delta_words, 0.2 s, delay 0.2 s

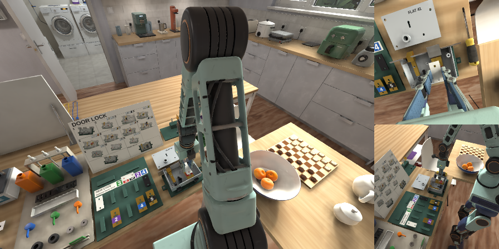R -2 674 403, -1 100 -1, 88 1 48, 29. Base. Camera 771, 0 69 73, 100 0 0

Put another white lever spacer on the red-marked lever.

R right 7 down 11 away 2 tipaway 0 close 28
